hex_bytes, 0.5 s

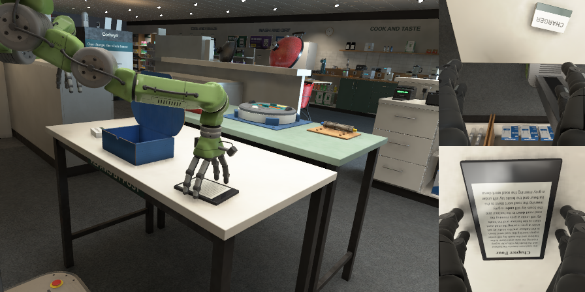R -11 368 840, 0 100 -1, -59 -1 -81, 126, tips 18 -72 147, 18 72 147, -18 72 147, -18 -72 147. L -655 184 1380, 0 100 0, 71 0 -70, 126, tips 18 74 147, 18 -74 147, -18 -74 147, -18 74 147. Base. Camera 389, 2 28 96, 100 -7 0

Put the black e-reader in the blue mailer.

8027FF8478098138010D68008418008007BF8018007BF80180083E8007FC8007FF800800800000800800800800800800800800800800800800800800800
